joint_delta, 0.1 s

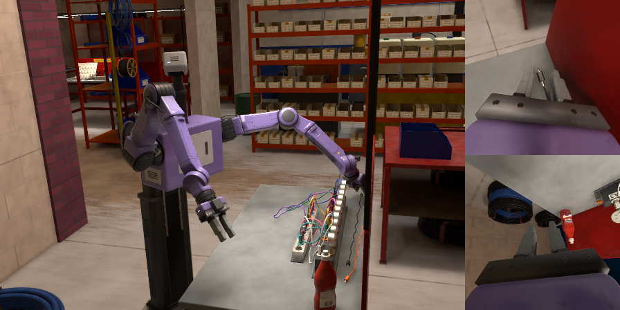R joints 153 -2 -7 120 -22 12 20, 574 -291 187, 68 -6 -73, 9 100 0, 27. L joints 109 44 12 61 -72 -58 -56, 540 669 38, 3 65 -76, 100 -4 0, 34. Torso joints 677. Base. Camera 1528 -1254 859, -66 70 -29, 73 68 -5

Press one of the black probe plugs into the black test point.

L481502498500477540490500 B500500500
